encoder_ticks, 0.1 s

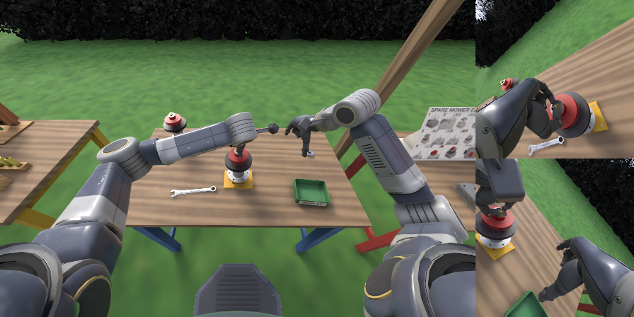R joints 51 67 -60 102 59 -86 16, 526 -210 1067, 0 0 -100, 94 34 0, 70, tips 15 -11 123, 16 104 124, 6 43 74, -10 40 66, -22 39 60. L joints 10 76 -80 88 38 -96 83, 536 -1 1011, 0 0 -100, -98 -22 0, 5, tips 18 -33 107, 18 -60 109, 6 -45 62, -10 -43 56, -22 -41 51. Torso joints 618. Base. Head 0 50. Camera 111 -2 1475, 64 0 -77, 0 -100 0
2632,2805,1366,3210,2714,1066,2226,70,15,-11,123,16,104,124,6,43,74,-10,40,66,-22,39,60,2165,2917,1139,3051,2484,954,2989,5,18,-33,107,18,-60,109,6,-45,62,-10,-43,56,-22,-41,51,618,0,0,2048,2049,2618

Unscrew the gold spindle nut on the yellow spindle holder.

2631,2805,1366,3210,2714,1066,2226,70,15,-12,123,15,104,124,6,43,75,-10,40,66,-21,39,60,2166,2916,1137,3052,2484,953,2989,0,22,-51,101,21,-44,104,6,-45,63,-10,-43,56,-21,-41,52,618,0,0,2048,2049,2617
